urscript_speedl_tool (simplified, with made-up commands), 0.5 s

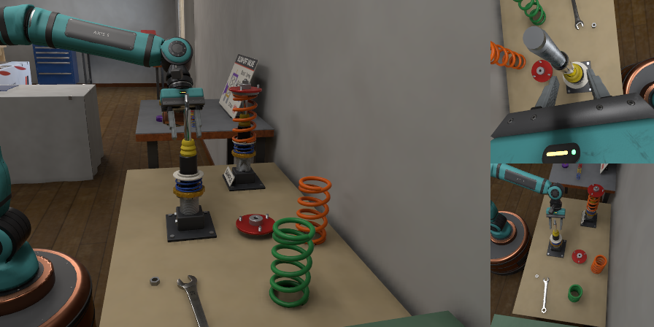R -148 263 975, 18 84 -52, -95 0 -31, 54. Camera 529, 1 33 94, 100 -3 0

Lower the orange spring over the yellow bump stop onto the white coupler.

speedl(in_tool([0.007, -0.162, -0.037, -0.03, 0.00, 0.05]), a=5)
rq_move(131)
